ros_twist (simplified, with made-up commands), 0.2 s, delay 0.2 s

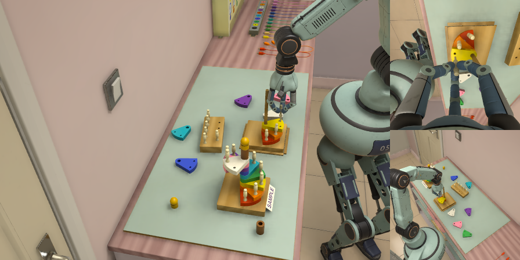R -84 -401 155, 0 0 -100, -91 -41 0, 5, tips 0 -9 146, 11 6 146, -10 5 146. Base. Camera 905 -1017 978, -75 23 -62, 34 94 -7

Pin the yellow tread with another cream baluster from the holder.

twist: {linear: {x: 0.006, y: -0.001, z: -0.020}, angular: {x: -0.01, y: 0.02, z: 0.00}}
gripper: {position: 0.000}
thumb: {thumb_x: 0.000, thumb_y: 0.000, thumb_z: 0.000}
index: {index_x: 0.000, index_y: 0.000, index_z: 0.000}
middle: {middle_x: 0.000, middle_y: 0.000, middle_z: 0.000}
cmd_vel: {linear: {x: 0.000, y: 0.000}, angular: {z: 0.00}}
